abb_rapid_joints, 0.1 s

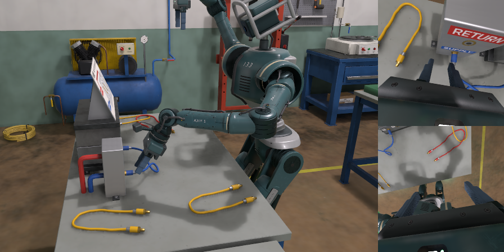R joints -14 147 52 81 146 -113 38, 347 -231 1368, 0 0 -100, 0 -100 0, 110. L joints 74 56 -78 88 65 -60 32, 610 326 950, 53 -4 -85, -6 -100 1, 36. Torso joints 412. Base. Camera 689 1404 1517, -21 -91 -36, -97 23 1
T_ROB_R: MoveAbsJ [-13.9,146.5,51.6,81.2,145.6,-112.9,37.8], vmax, fine, tool0;
T_ROB_R: g_MoveTo 110.0;
T_ROB_L: MoveAbsJ [73.9,55.7,-77.9,87.9,65.0,-60.3,32.4], vmax, fine, tool0;
T_ROB_L: g_MoveTo 36.0;
Set_torso [411.9];
Set_base [0.0,0.0,0.0];

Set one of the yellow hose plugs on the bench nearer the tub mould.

T_ROB_R: MoveAbsJ [-13.9,146.6,51.7,81.2,145.6,-112.9,37.8], vmax, fine, tool0;
T_ROB_L: MoveAbsJ [72.0,60.9,-75.6,82.4,75.2,-56.3,13.3], vmax, fine, tool0;
Set_base [-0.3,0.0,0.0];
